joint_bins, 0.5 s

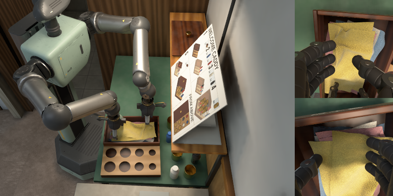R joints 109 29 -124 120 -57 4 63, 428 -121 855, -3 6 -100, -40 92 7, 68, tips 0 -44 145, 23 42 147, 0 42 147, -23 42 147. L joints 109 1 -117 78 -67 24 -76, 564 -20 926, -1 -1 -100, 45 -89 0, 26, tips 0 22 145, 23 -21 147, 0 -21 147, -23 -21 146. Torso joints 702. Base. Camera 908 -696 2065, -28 55 -78, 89 45 0

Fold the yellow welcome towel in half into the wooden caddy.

125 128 127 126 129 125 126 139 128 128 128 128 128 128 128 128 128 128 128 128 128 128 128 128 128 128 128 53 128 128 128 128 128 128 128 128 128 128 128 128 128 128 128 128
